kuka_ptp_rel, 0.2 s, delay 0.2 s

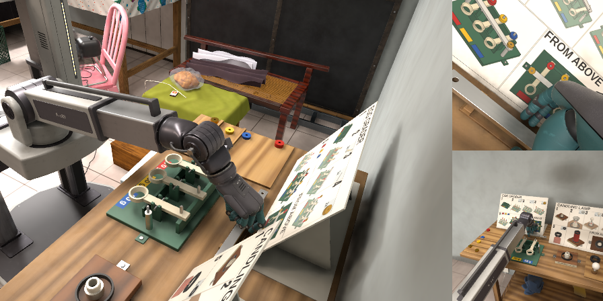R joints 1 103 179 4 -66 -6, 801 21 26, 1 0 -100, 100 10 1, 38, tips 15 21 122, 24 74 123, 6 74 123, -8 31 78, -18 33 70. Torso joints 414. Base. Camera 1022 -488 658, -39 69 -61, 83 55 9

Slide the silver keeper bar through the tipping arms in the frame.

GRIP(26.9)
SET_thumb({thumb_x 0.0, thumb_y 4.8, thumb_z 0.0})
SET_index({index_x 0.0, index_y -5.5, index_z 0.0})
SET_middle({middle_x 0.0, middle_y -4.0, middle_z 0.0})
